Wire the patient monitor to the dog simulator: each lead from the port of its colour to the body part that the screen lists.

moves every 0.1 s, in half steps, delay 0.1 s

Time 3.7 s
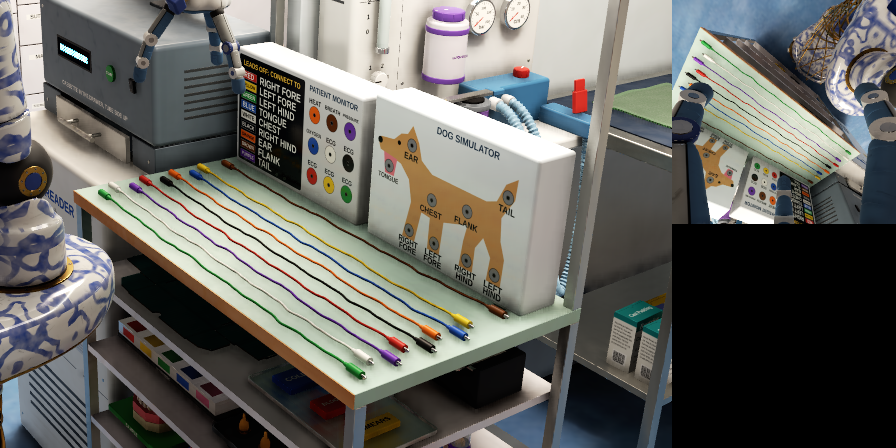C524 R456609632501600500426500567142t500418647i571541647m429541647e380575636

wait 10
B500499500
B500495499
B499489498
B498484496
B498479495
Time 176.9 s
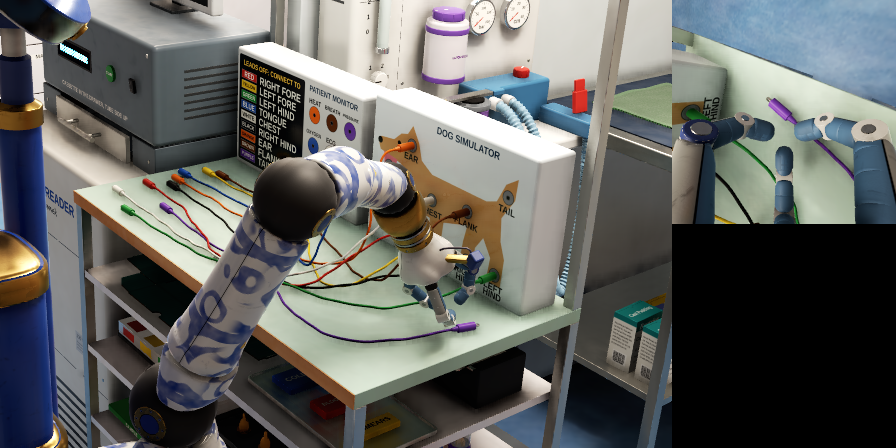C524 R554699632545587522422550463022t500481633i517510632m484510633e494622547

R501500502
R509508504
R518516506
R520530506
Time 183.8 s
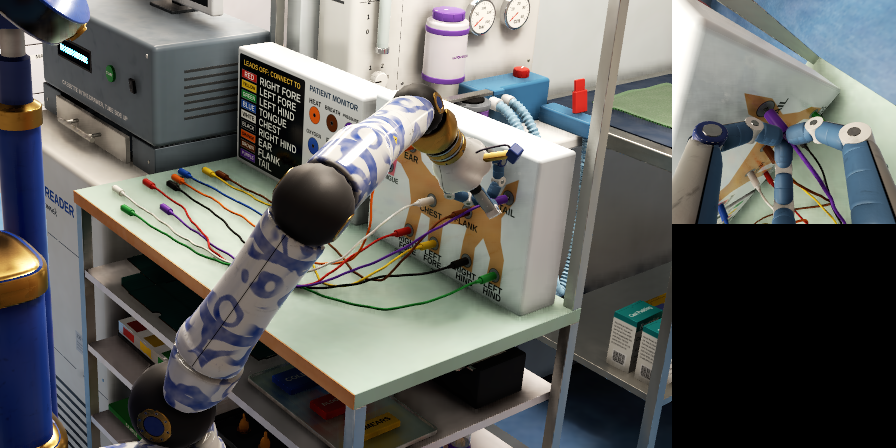C524 R568662652554571545445570455005t500489632i509506633m491505634e499625550

Rt500500501i500499499m500500498
R507502503i500498499
Rm501500498
Rm502499498
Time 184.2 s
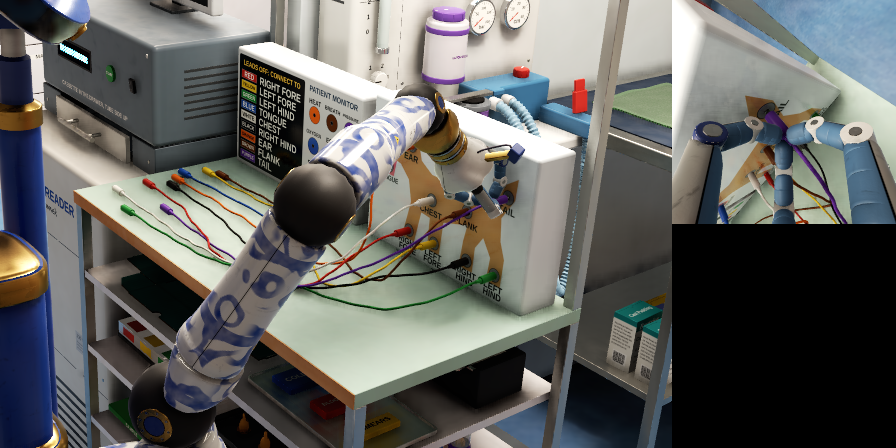C524 R568662652554571545445570455007t500489633i510506633m489506634e500625551

hold
Rm503498497
Rm504498497
R504500502i498498500
R505500504
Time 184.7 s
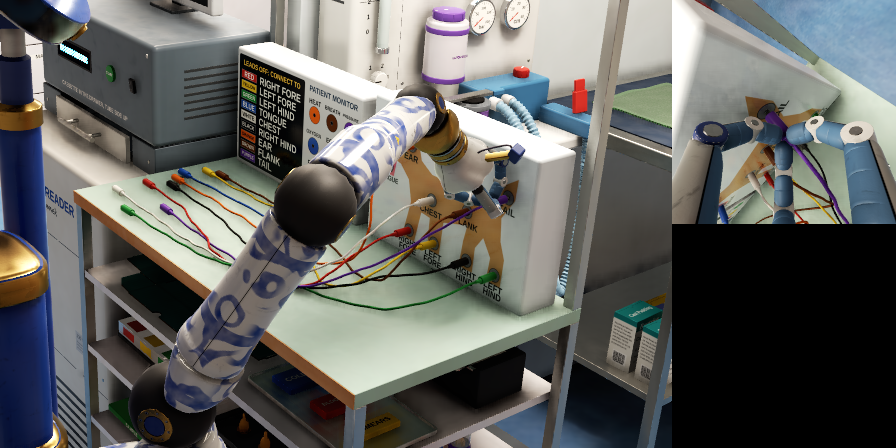C524 R568662652554571545445570455007t500489633i510506632m489506633e500625551

R506500506i498497500m505498497
R508502505
Rm506496496
Ri498496499
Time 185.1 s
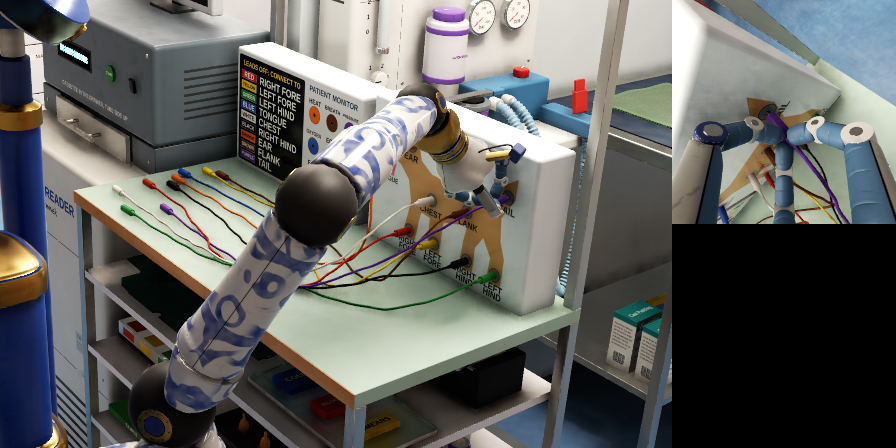C524 R569662652554571545445570455008t500489633i510507633m489507634e500625551

Rm507496496
Ri497495499
R504500502t500498499i499497499m505497495
R501500502i499497499
R500500500501500497500t500498500i499497499
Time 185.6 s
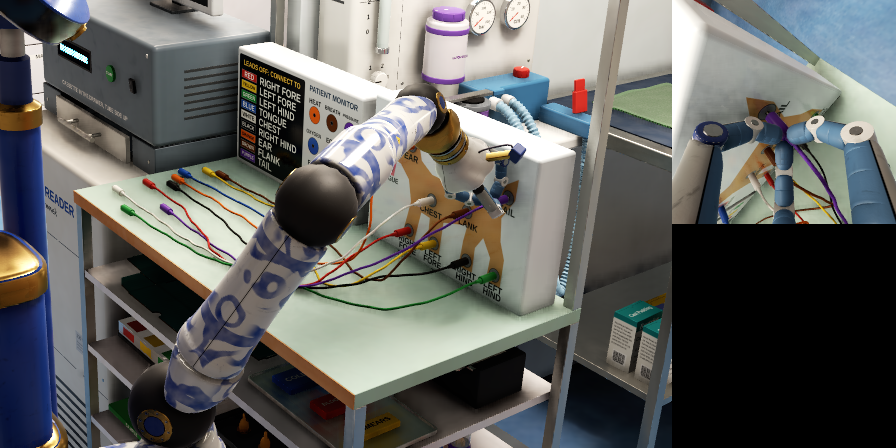C524 R569662652554571545445570455008t500489633i510506633m489506633e500625551

R499504498503500493500
R497506499508502490500i499499500
R497508499512504485500
R494508499512504485500i498500500m503499498
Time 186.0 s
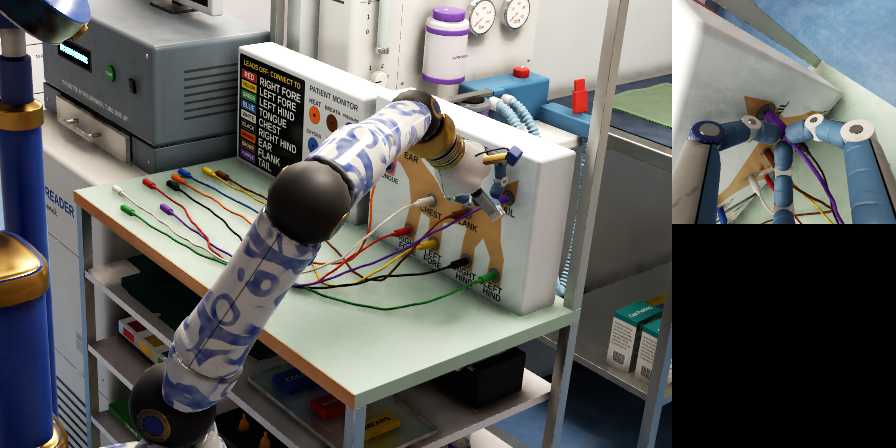C524 R568662652558567546448574458008t500487633i511504632m491505631e497624550

R496508498510504489500m502500499
R496506498507502493500i498501499
Rt500501500m501500500
Ri498502499m500501501
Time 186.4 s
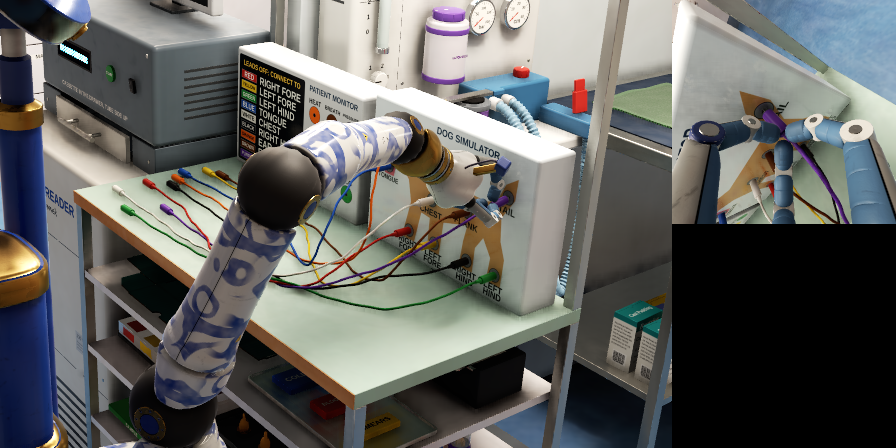C524 R568664652565558550454582465007t500487633i511504633m492505630e489620549

hold
Rt500503498i495499497m502499499
Rt500505497i493497496m505497497
R500500500i492496495
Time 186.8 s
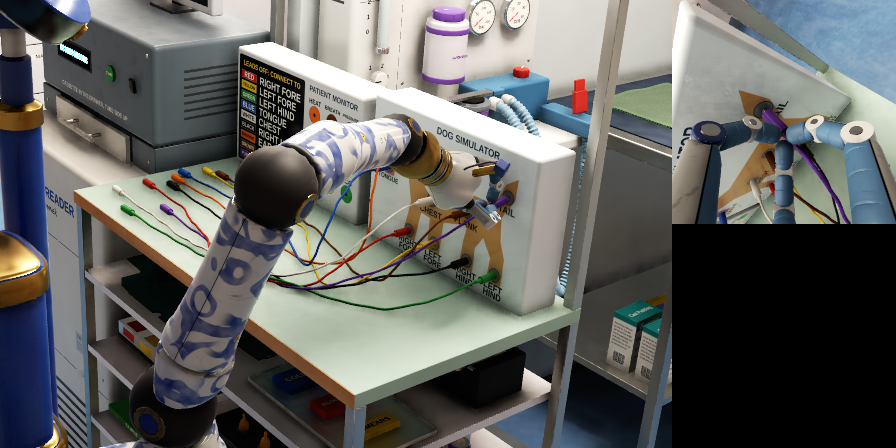C524 R568664652565557550454582465006t500488632i510505632m491505631e488620549

Rt500505497i491495494m507496496
Ri493497495m506497496
Rt500503499i492496495m508497496
Rt500504498i490496493m509496494
Rt500504498i489495492m510495493
Rt500505497i487494491m512494492
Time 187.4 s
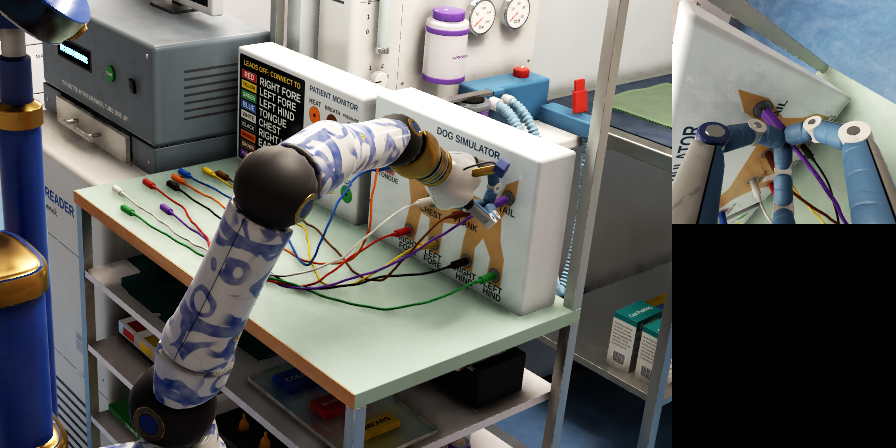C524 R568664652565557550454582465002t500493630i509504632m491504632e488620549

R503500501t500506496i486493489m513493490
R504498502
R508496505
R510496505
R511496507
R514498508
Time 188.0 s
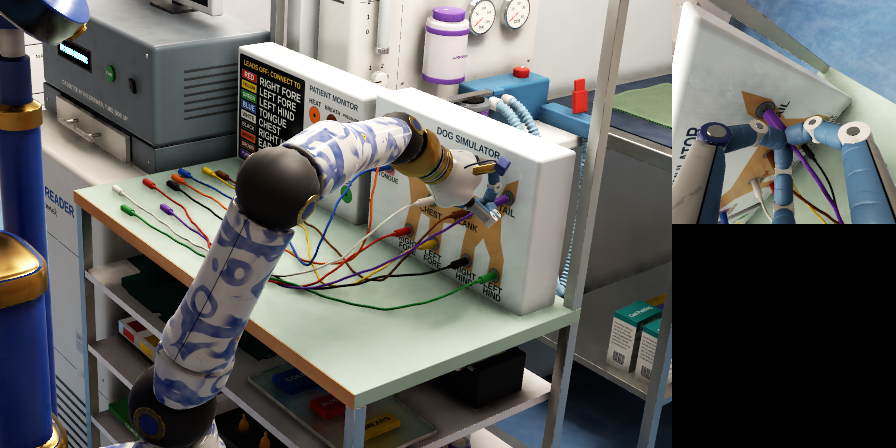C524 R568663652565558550454582465001t500494629i509505632m491505632e489620549

R515500509
R516500511
R519500512
R520502513
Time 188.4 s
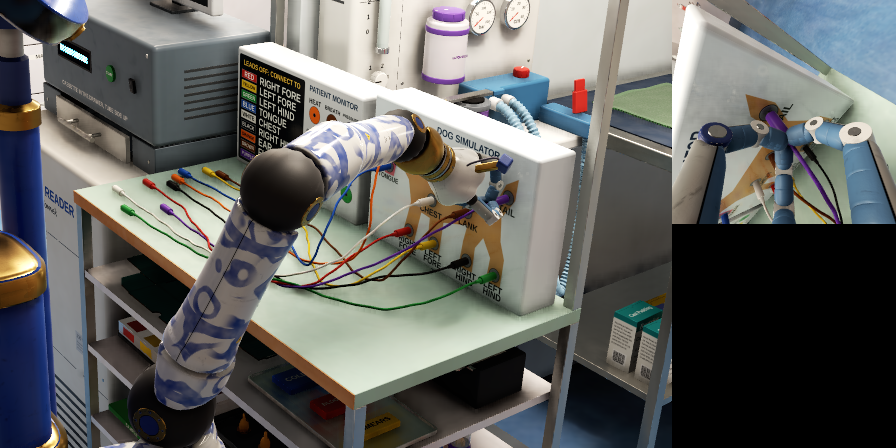C524 R569662653565558550454582465002t500495628i509506632m491505632e491621550

R516502511
R516504511
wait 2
R511504507t500502500i487491492m512492492
R508502505t500501501i490493494m510493494
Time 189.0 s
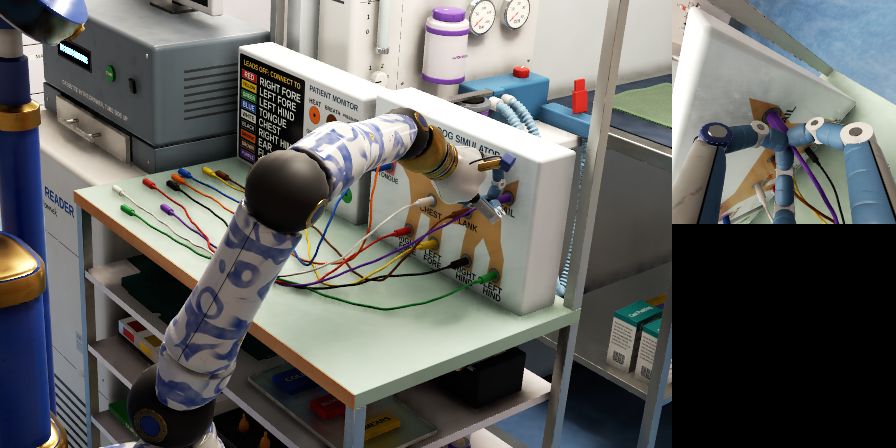C524 R570662653565558550454582465002t500496627i509507631m490506632e492621551

R503500501t500499502i492494496m508495496
R499500498i493495496m507496496
R497500499t500498502i494496497m506496497
Ri495497497m505498497
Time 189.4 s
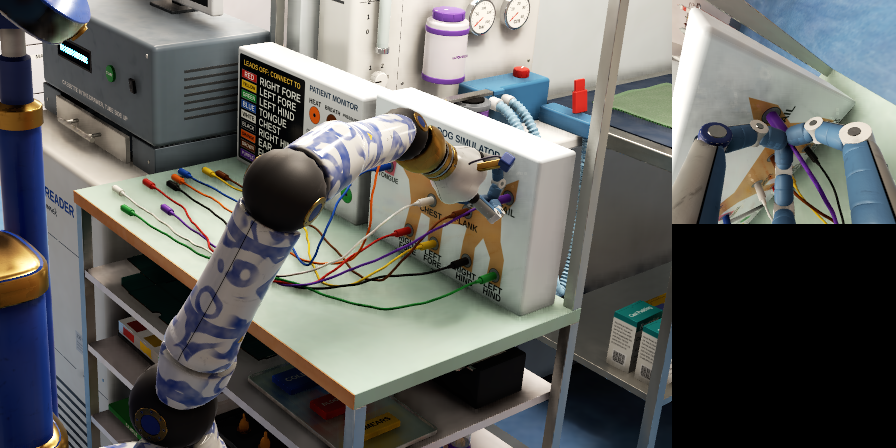C524 R569662653565557550454582465002t500494629i509505632m491505633e491621550

hold
Rt500499501i496498497m504499497
Ri496498498m504499498
Rt500496501i499500498m501500498
Rt500492502i504503499m496503499
Rt500489502i507505500m493505500
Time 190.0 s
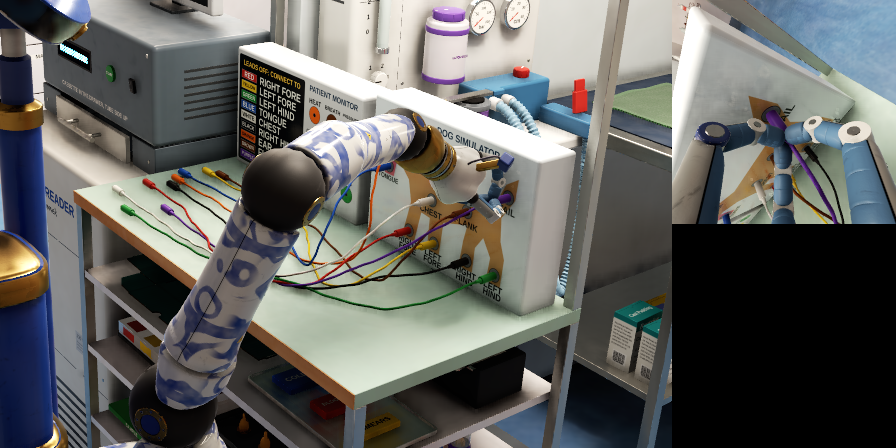C524 R569662653565557550454582465004t500491631i509505632m491504632e490620550

Rt500490502i507505501m493505501
Rt500495501i505503501
hold
hold
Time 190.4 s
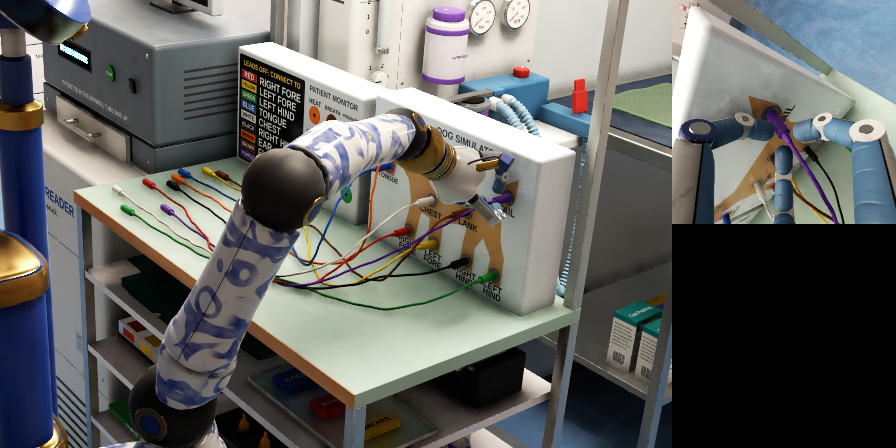C524 R569662653565557550454582465022t500481633i516510633m483509633e491620550

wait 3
R499498498
R498498497
R495498496500502500500
R492496495500504500500
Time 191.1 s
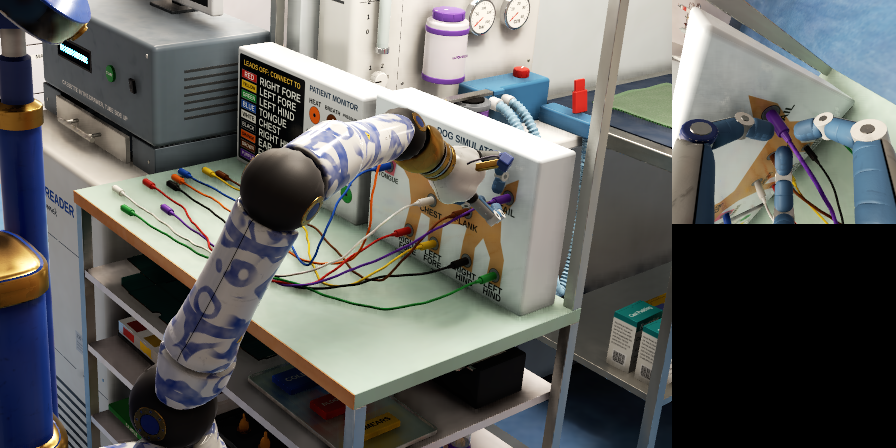C524 R569662652565557550454582465022t500481633i517510633m483509633e490620550

R491494494504510502500
R490494492507518507500
R490494492511526510500
R487494491512532511500
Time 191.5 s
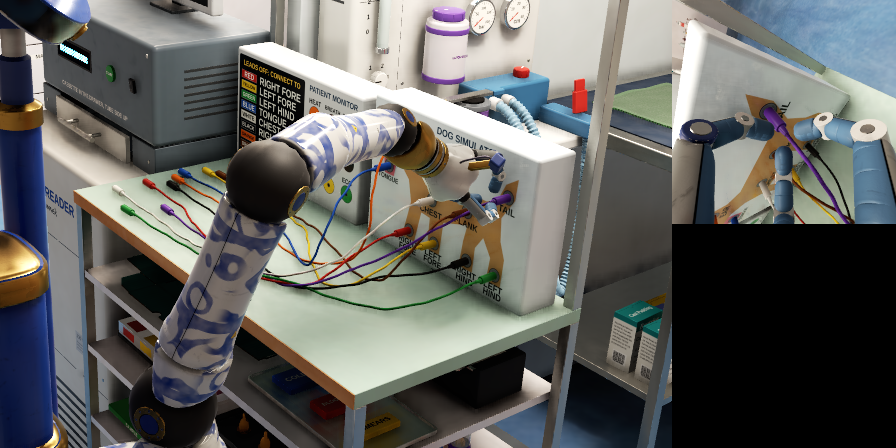C524 R567661651568558545448581474022t500481633i517510633m483509633e486619551

R485494491512534511500
R485494488512534511500
R484494486512532511500
R484494486512532511500
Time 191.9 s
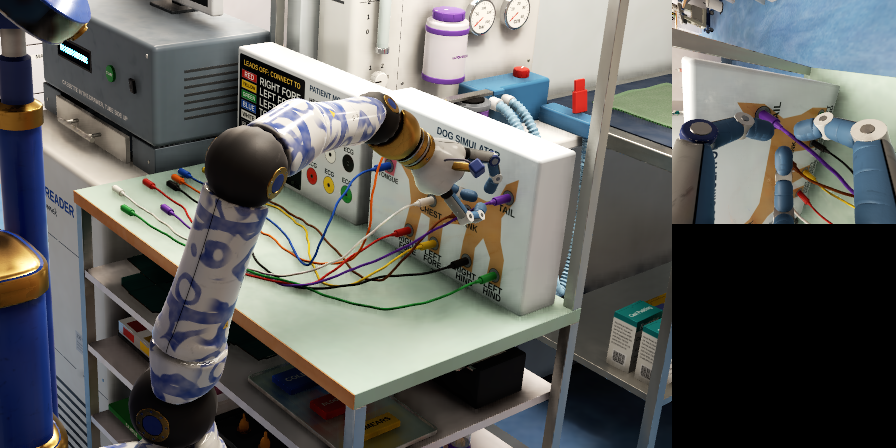C524 R564660648573560533437578496022t500481633i517510633m483509633e479616556

R482496486512532511500
R480496484512532511500
R480498479512534511500
R478498481512534511500
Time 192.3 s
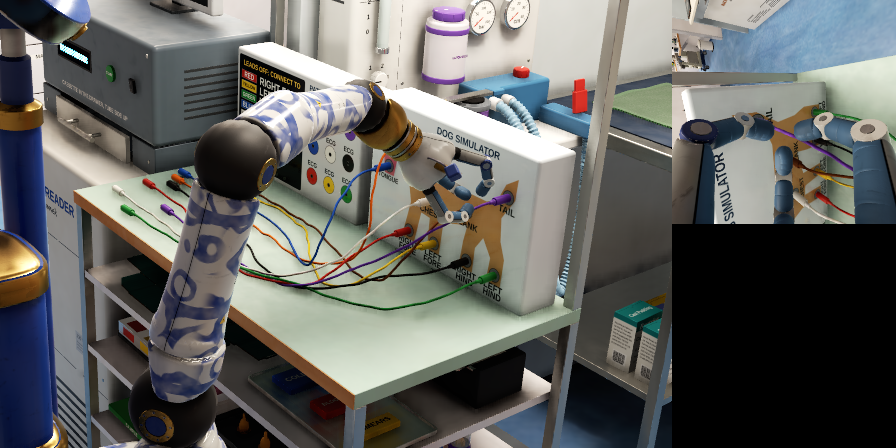C524 R559659645574564521432571520022t500481633i517510633m483509633e476616559

R478498481512532511500e490498511
R479502478512532511500e492498510
R479504478512532511500e499500506
R480504479512532511500e503502505
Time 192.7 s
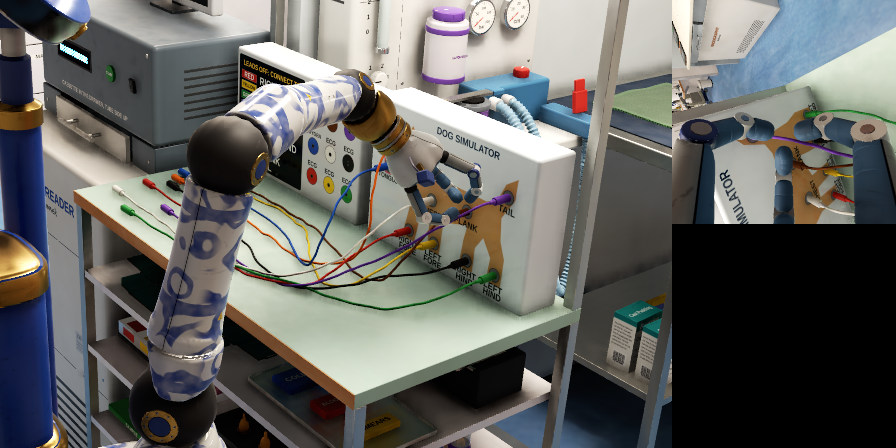C524 R554660640572569509435562544022t500481633i517510633m483509633e474615561

R481504477512534511500e503502505
R481506477512534511500e505500504
R482508478510532513500e505500504
R482508478510532513500e505502504
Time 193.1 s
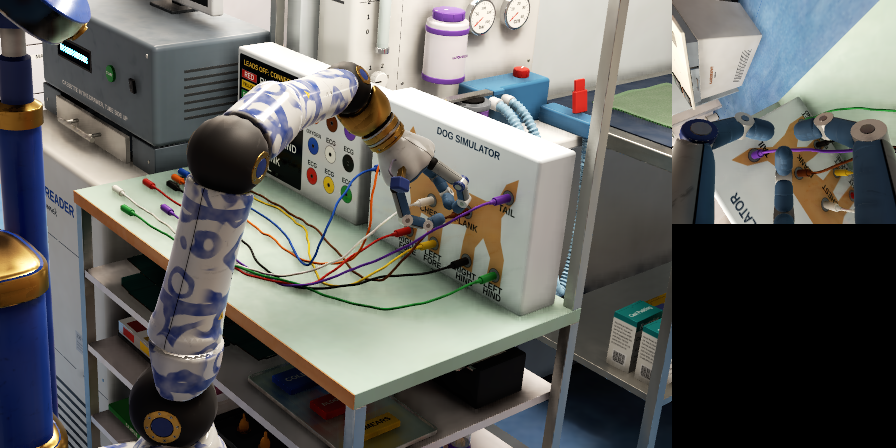C524 R550661634566575498444551565022t500481633i517510633m483509633e473615562

R482508478512532511500e506502501
R483510477512532511500
R483510477512532511500
R483512477513534513500
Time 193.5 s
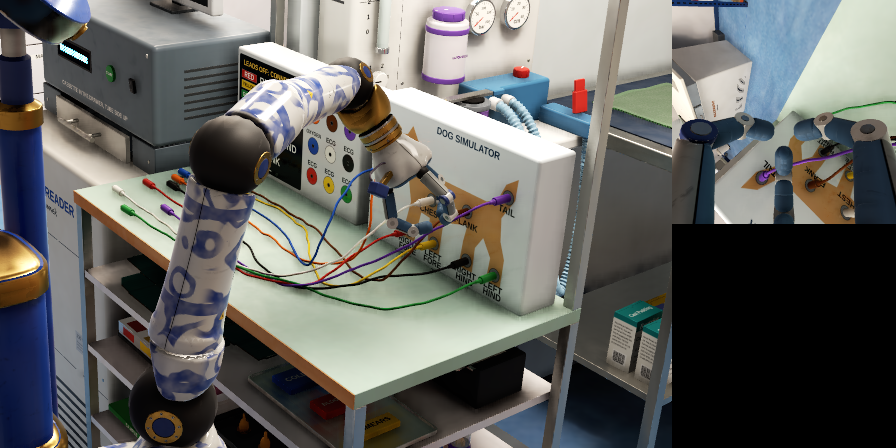C524 R546663630558581490458540581022t500481633i517510633m483509633e474615562

R483512477513534513500
R483512477512532511500
R483512477512532511500
R485514476512532511500
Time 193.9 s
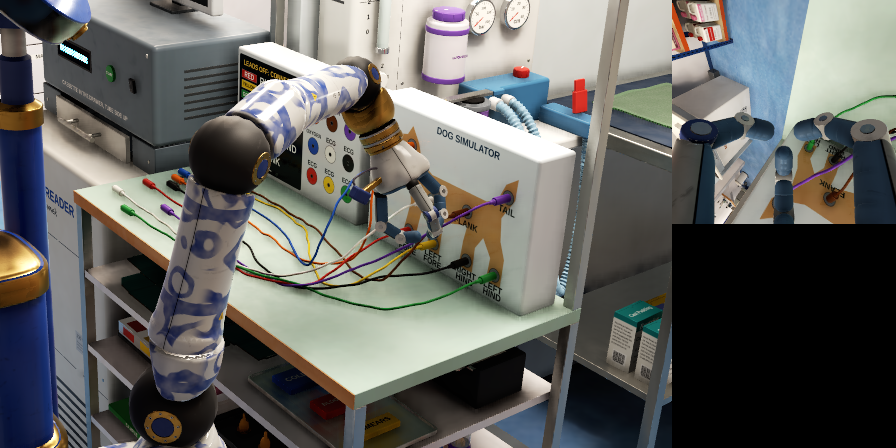C524 R542666625548586486474530592022t500481633i517510633m483509633e474615562

R486514478512532511500
R485514479512532511500
R487514480513532513500
R487512480513532513500
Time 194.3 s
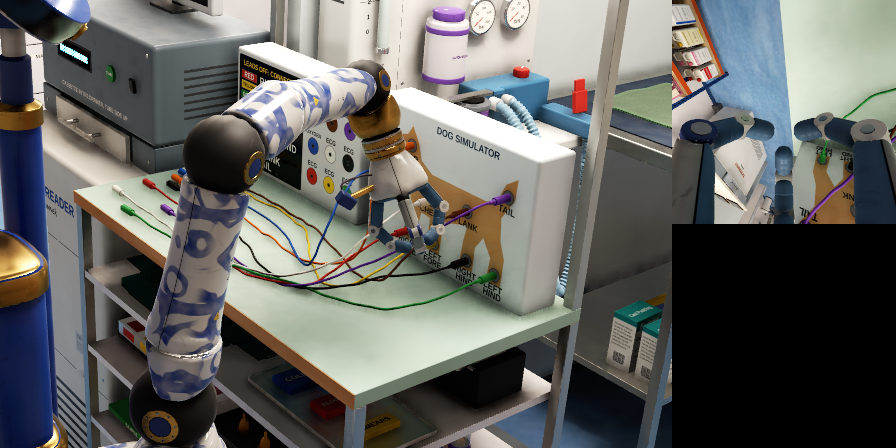C524 R538670620535592484499518598022t500481633i517510633m483509633e472615561

R488512481512534511500e489498502
R489512483512534511500
R490512485512532511500
R493510485512532511500
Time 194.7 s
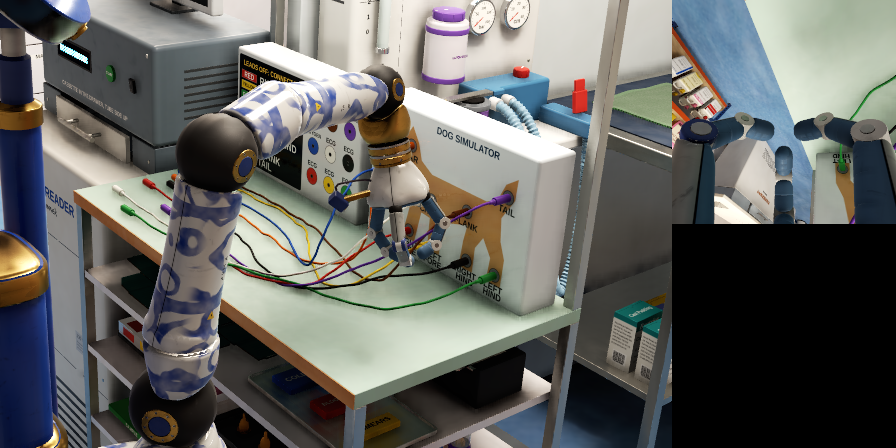C524 R535673616523596485523509597022t500481633i517510633m483509633e470615561

R494508487513532513500
R494508487515532512500
R494508487514532510500
R494506490512532511500
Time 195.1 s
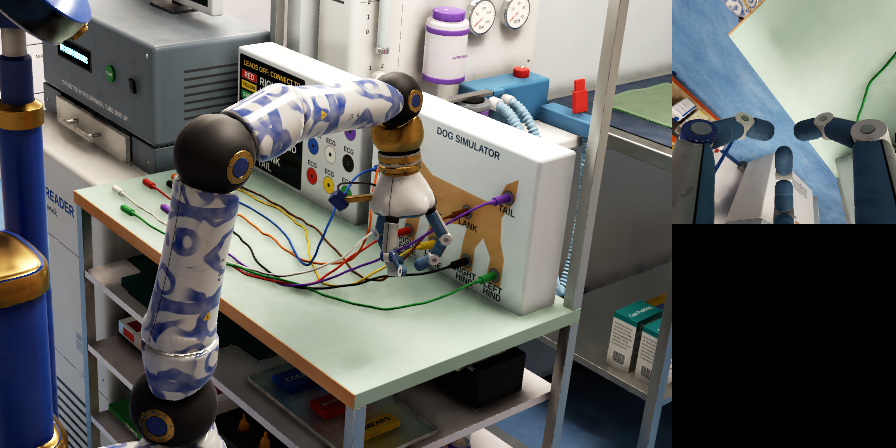C524 R533675613511599491546503589022t500481633i517510633m483509633e470615560

R497506492512532511500
R497506492512528511500
R496504493508520509500
R499502494505514504500
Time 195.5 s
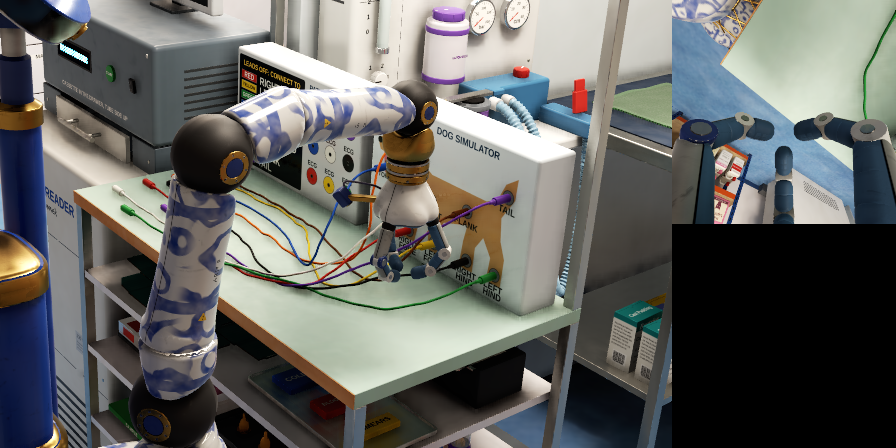C524 R532676611501600498564500577022t500481633i517510633m483509633e469614559

hold
R500500500501502502500
hold
hold
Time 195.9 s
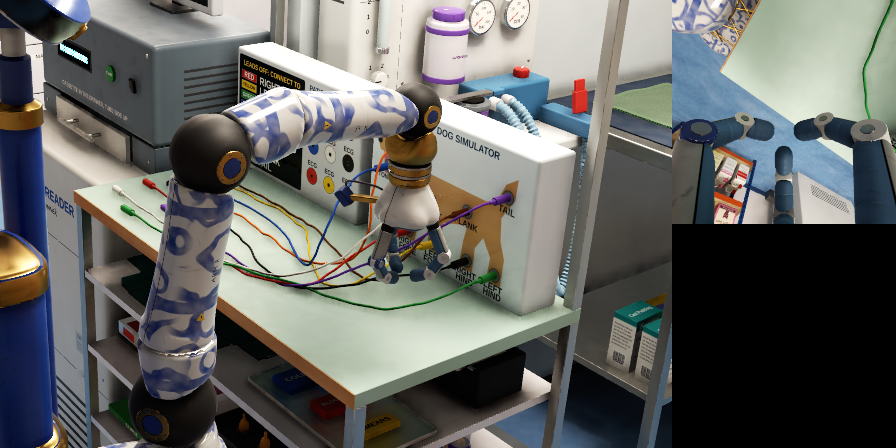C524 R532676611500600500568500573022t500481633i517510633m483509633e469614559

hold
B500503500
B500508500
R498500501 B500513500
B500519500
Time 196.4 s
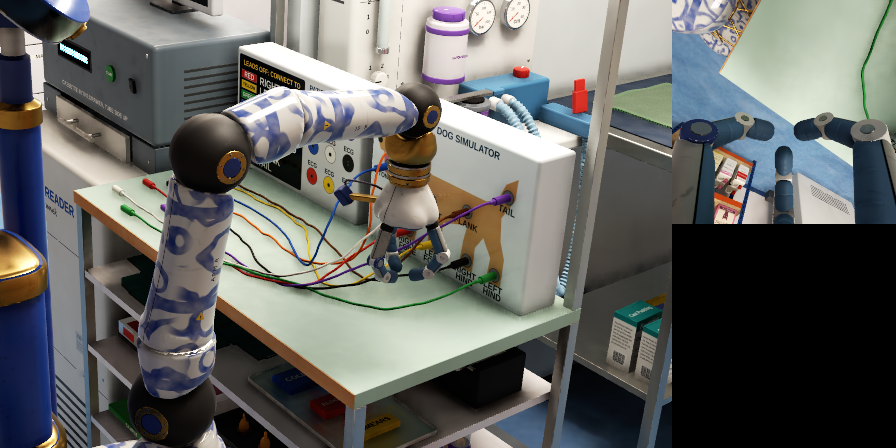C524 R531676612500600500568500573022t500481633i517510633m483509633e468614560

B500524500
B500529500
B501533500
B501538500
